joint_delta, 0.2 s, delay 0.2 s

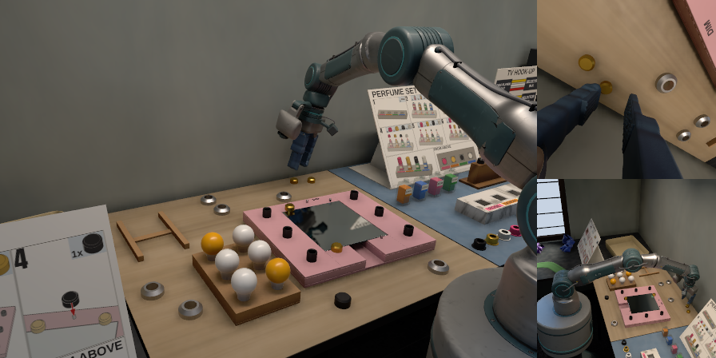R joints 4 64 48 16 67 -41, 787 5 70, 4 25 -97, -51 84 20, 37. Torso joints 114. Base. Camera -226 569 514, 83 -40 -39, -42 -91 4

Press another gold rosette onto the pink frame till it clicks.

R504554414501527498500 B500500500
